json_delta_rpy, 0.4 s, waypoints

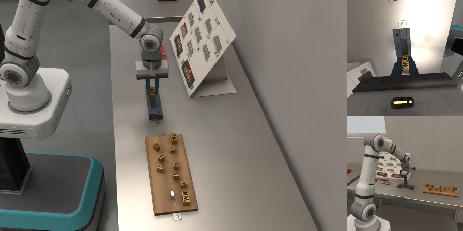R 545 -22 72, 0 0 -100, -98 -21 0, 17. Base. Camera 663 -1051 955, -3 72 -70, 100 6 3

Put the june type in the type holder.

{"arm": {"position": {"x": 0.2, "y": -0.8, "z": -7.9}, "rotation": {"roll": 0.0, "pitch": 0.0, "yaw": -0.1}, "grip": 0.00}, "base": {"forward": 0.1, "left": 0.0, "turn_left": 0.0}}
